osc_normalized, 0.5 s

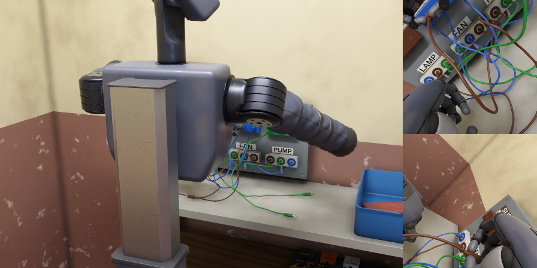R 531 5 211, 20 26 -94, 30 90 31, 0, tips 17 36 105, 19 56 108, 7 45 62, -11 43 56, -22 42 51. L 424 75 92, 8 6 -99, -99 16 -7, 9, tips 17 -30 107, 18 -64 108, 6 -44 74, -10 -41 66, -22 -39 59. Base. Camera -971 -456 673, 90 34 -28, 35 -94 -2

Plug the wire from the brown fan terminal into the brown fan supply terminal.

[0.284, 0.440, -0.063, 0.030, -0.069, 0.333, 1.00, 0.003, 0.035, -0.031, 0.004, -0.026, -0.031, 0.000, 0.000, 0.000, 0.000, 0.000, 0.000, 0.000, 0.000, 0.000, -0.118, 0.110, -0.313, 0.013, 0.053, 0.199, 0.83, 0.000, 0.000, 0.000, 0.000, 0.000, 0.000, 0.000, 0.000, 0.000, 0.000, 0.000, 0.000, 0.000, 0.000, 0.000, 0.000, 0.000, 0.000]
